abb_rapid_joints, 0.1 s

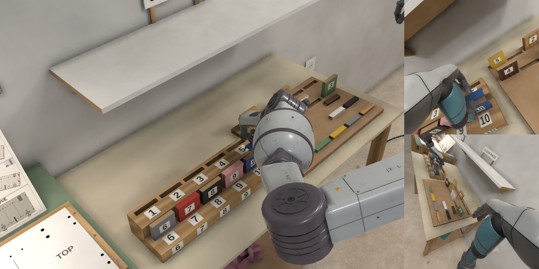R joints 11 62 39 118 88 -87 -19, 507 -530 1081, 0 0 -100, 83 55 1, 119, tips 21 -14 152, 30 130 154, 6 130 155. L joints 93 57 -86 116 38 -63 67, 706 208 891, 4 -1 -100, -100 7 -4, 5, tips 24 -38 133, 27 -74 135, 9 -55 79. Torso joints 473. Base. Camera 98 1066 1824, 53 -55 -64, -75 -66 -7
T_ROB_R: MoveAbsJ [10.6,62.3,39.2,117.5,88.0,-87.4,-19.5], vmax, fine, tool0;
T_ROB_R: g_MoveTo 119.0;
T_ROB_R: Set_thumb [21.3,-13.6,151.9];
T_ROB_R: Set_index [29.9,129.6,153.6];
T_ROB_R: Set_middle [5.8,130.3,154.5];
T_ROB_L: MoveAbsJ [92.7,57.5,-86.1,116.0,38.0,-62.7,66.5], vmax, fine, tool0;
T_ROB_L: g_MoveTo 5.5;
T_ROB_L: Set_thumb [24.0,-38.5,132.8];
T_ROB_L: Set_index [26.7,-73.7,135.3];
T_ROB_L: Set_middle [8.7,-55.1,79.4];
Set_torso [472.8];
Set_base [0.0,0.0,0.0];

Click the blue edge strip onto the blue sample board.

T_ROB_R: MoveAbsJ [10.6,62.4,39.2,117.5,88.0,-87.4,-19.5], vmax, fine, tool0;
T_ROB_R: Set_thumb [21.2,-13.5,151.9];
T_ROB_R: Set_index [30.0,129.5,153.6];
T_ROB_L: MoveAbsJ [91.7,58.0,-86.3,115.1,37.4,-61.1,66.1], vmax, fine, tool0;
T_ROB_L: g_MoveTo 0.0;
T_ROB_L: Set_thumb [24.9,-44.3,130.7];
T_ROB_L: Set_index [27.7,-68.0,132.9];
T_ROB_L: Set_middle [8.7,-54.5,80.1];
